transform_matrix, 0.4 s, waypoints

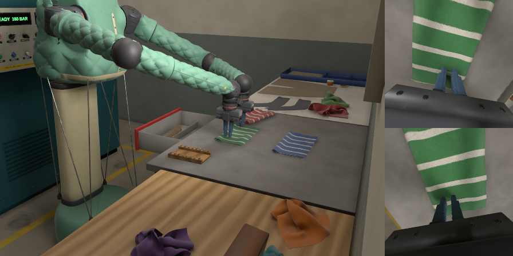R 847 15 826, -1 0 -100, 100 6 -1, 12. L 837 184 827, -1 0 -100, -100 -6 1, 13. Base. Camera 1506 -1450 1393, -48 82 -32, 86 51 2
right matrix: -0.061 0.998 -0.006 0.847 0.998 0.061 -0.003 0.015 -0.002 -0.006 -1.000 0.826; gripper: 0.012
left matrix: 0.060 -0.998 -0.005 0.837 -0.998 -0.060 0.002 0.184 -0.003 0.005 -1.000 0.827; gripper: 0.013
base: 0.000 0.000 0.000

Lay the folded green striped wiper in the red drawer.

right matrix: -0.061 0.998 -0.004 0.847 0.998 0.061 -0.003 0.014 -0.003 -0.004 -1.000 0.816
left matrix: 0.060 -0.998 -0.003 0.837 -0.998 -0.060 0.003 0.185 -0.003 0.003 -1.000 0.817
